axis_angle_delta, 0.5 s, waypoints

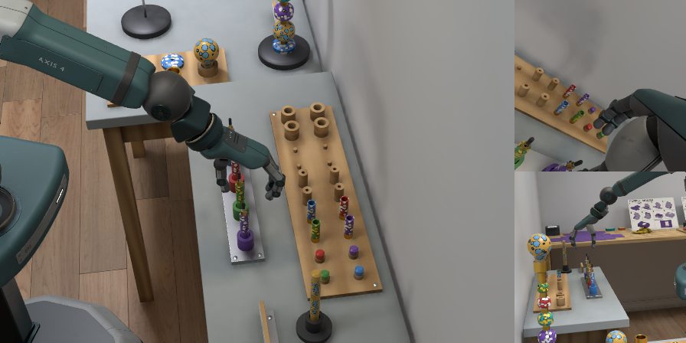R 539 82 149, 0 0 -100, 99 14 0, 58, tips 15 11 125, 24 83 125, 6 85 125. Base. Camera 835 -831 1210, -20 65 -73, 96 27 -2

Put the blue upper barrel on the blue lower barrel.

position: 2.3 1.9 -0.7; rotation: -0.05 0.02 1.00 1.7; gripper: 3.1; thumb: 0.0 1.0 -0.1; index: 0.0 -1.2 0.0; middle: 0.0 -1.2 0.0
base: 0.0 0.0 0.0
